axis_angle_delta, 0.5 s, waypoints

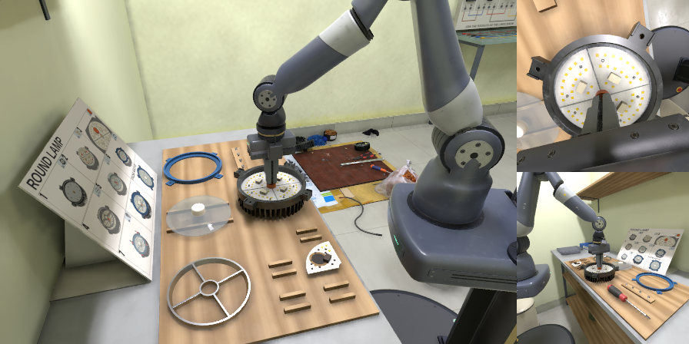R 477 -28 76, 0 0 -100, -92 -38 0, 4. Camera 384 696 545, 15 -84 -52, -99 -16 -2

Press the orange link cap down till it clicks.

position: -0.1 0.1 -1.2; gripper: 0.7
